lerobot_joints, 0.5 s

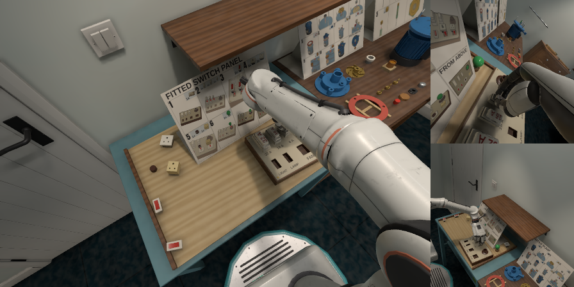R joints 11 11 105 -65 77 76, 551 -239 94, -4 -4 -100, -1 -100 4, 7, tips 22 52 176, 33 80 178, 10 80 177, -14 61 79, -31 59 72. Torso joints 370. Base. Camera 262 146 701, 49 -17 -85, -46 -89 -9
{"j1.pos": 11.3, "j2.pos": 11.3, "j3.pos": 105.3, "j4.pos": -65.3, "j5.pos": 76.7, "j6.pos": 76.4, "grip.pos": 5, "thumb_x.pos": 21.7, "thumb_y.pos": 51.7, "thumb_z.pos": 175.7, "index_x.pos": 32.5, "index_y.pos": 80.3, "index_z.pos": 178.1, "middle_x.pos": 9.5, "middle_y.pos": 80.5, "middle_z.pos": 177.1, "ring_x.pos": -14.2, "ring_y.pos": 60.7, "ring_z.pos": 79.3, "little_x.pos": -31.0, "little_y.pos": 59.2, "little_z.pos": 71.9, "t1.pos": 370.1, "forward.pos": 0.0, "left.pos": 0.0, "turn_left.pos": 0.0}

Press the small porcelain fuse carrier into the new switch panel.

{"j1.pos": 11.3, "j2.pos": 11.4, "j3.pos": 105.3, "j4.pos": -65.0, "j5.pos": 77.0, "j6.pos": 75.8, "grip.pos": 0, "thumb_x.pos": 24.4, "thumb_y.pos": 75.3, "thumb_z.pos": 167.5, "index_x.pos": 30.9, "index_y.pos": 67.8, "index_z.pos": 173.6, "middle_x.pos": 8.6, "middle_y.pos": 69.3, "middle_z.pos": 172.0, "ring_x.pos": -14.6, "ring_y.pos": 60.8, "ring_z.pos": 79.2, "little_x.pos": -30.4, "little_y.pos": 59.1, "little_z.pos": 72.0, "t1.pos": 369.1, "forward.pos": 0.2, "left.pos": -0.2, "turn_left.pos": 0.0}
